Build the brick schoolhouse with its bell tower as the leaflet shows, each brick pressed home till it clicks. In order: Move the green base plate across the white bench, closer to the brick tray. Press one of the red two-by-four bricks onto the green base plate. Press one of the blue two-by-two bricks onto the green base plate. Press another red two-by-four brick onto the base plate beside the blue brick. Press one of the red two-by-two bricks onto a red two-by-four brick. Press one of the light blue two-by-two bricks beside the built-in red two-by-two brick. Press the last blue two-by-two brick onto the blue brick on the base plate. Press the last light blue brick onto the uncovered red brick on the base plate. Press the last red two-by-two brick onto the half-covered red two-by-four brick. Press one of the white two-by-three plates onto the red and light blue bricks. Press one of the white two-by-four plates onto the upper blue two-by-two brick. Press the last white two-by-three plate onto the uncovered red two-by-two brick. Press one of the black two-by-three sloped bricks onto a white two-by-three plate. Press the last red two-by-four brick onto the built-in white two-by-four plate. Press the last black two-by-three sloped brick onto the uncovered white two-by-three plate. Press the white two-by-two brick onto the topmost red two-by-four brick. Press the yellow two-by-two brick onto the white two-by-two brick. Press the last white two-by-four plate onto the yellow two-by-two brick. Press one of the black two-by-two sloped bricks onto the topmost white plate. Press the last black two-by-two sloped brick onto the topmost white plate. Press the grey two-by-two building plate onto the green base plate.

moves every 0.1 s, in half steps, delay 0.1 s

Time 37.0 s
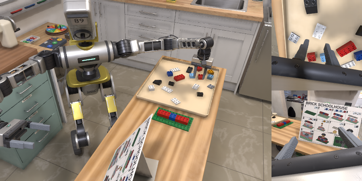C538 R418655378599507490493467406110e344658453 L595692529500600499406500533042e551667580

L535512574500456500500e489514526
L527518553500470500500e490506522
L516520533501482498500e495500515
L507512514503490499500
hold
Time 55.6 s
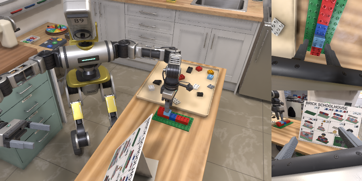C538 R418655378599507490493467406110e344658453 L540691459500600499458499409044e551657529

L532484597500480500500
L534492613502476501500
L532498623502476501500
L529502628502476501500
L525504629502474501500
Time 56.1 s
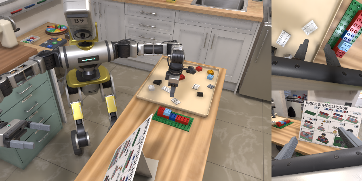C538 R418655378599507490493467406110e344658453 L549688487500600499477499403044e555659558

L521506627502474501500
L518508628502474501500
L516508629500476500500e457514623
L511510629499476502500e438508621
L505514629501474503500e422486625
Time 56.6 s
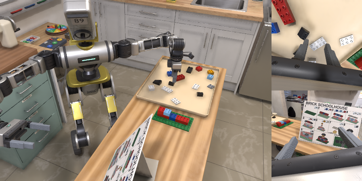C538 R418655378599507490493467406110e344659453 L554690522500600499500499400044e545662592

L502514621502476501500e408456615
L499516607503480499500e403444597
L497518582503484499500e418456567
L497520553500490500500
L496518529
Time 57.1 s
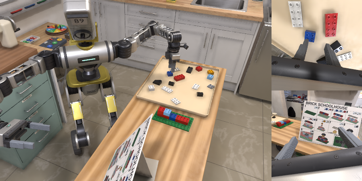C538 R418654378599507490493467406110e344658453 L554694549501600500519500402044e524652615

L499510513500498500500
hold
hold
hold
L502514501
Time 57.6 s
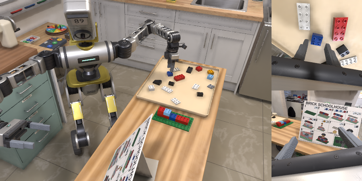C538 R418655378599507490493467406110e344658453 L554696552500600499521499402044e522652616

L502528501502498501500
L502534501
L500532500
L500524500
L500516500
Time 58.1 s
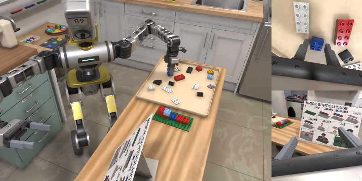C538 R418655378599507490493467406110e344658453 L554704552500600500522500402044e522652616

hold
hold
L501500498498500499460
L501500498498500499460
L500500500500500500465
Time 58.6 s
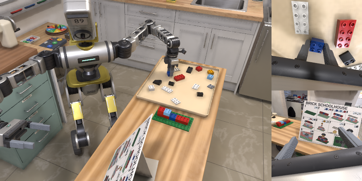C538 R418655378599507490493467406110e344658453 L554705552500600500522500402031e522652616

hold
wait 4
L499482497
L500464489500502500500
L499458467500506500500e531500479
L498462440500512500500e554506460
